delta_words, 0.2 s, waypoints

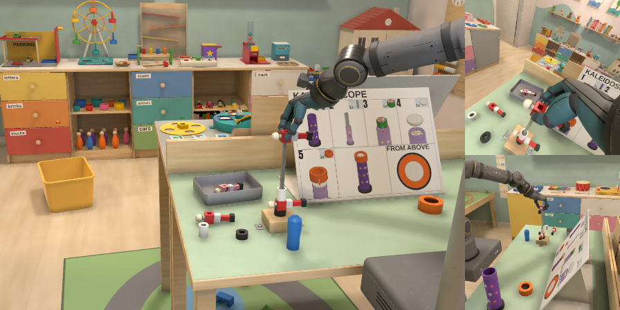R 125 321 1049, -39 92 -8, -23 -1 97, 16, tips 12 26 104, 17 54 105, 3 55 105. Base. Camera 547, 1 34 94, 100 -3 0

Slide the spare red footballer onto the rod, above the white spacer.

R down 68 near 1 tipright 1 close 14t501515495i500491497m500494498 B500500500
